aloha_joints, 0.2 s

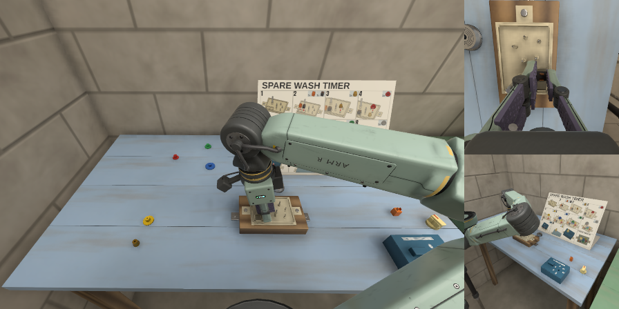R joints 56 110 -67 139 -66 101 -24, 512 44 65, 9 -22 -97, -94 -35 0, 13. Torso joints 560. Base. Camera 235 30 478, 71 26 -65, 35 -94 0
[0.983, 1.918, -1.175, 2.427, -1.152, 1.769, -0.422, 0.11, 0.560, 0.000, 0.000, 0.000]

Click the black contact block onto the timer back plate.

[0.976, 1.921, -1.197, 2.434, -1.171, 1.768, -0.416, 0.00, 0.560, 0.000, 0.000, 0.000]
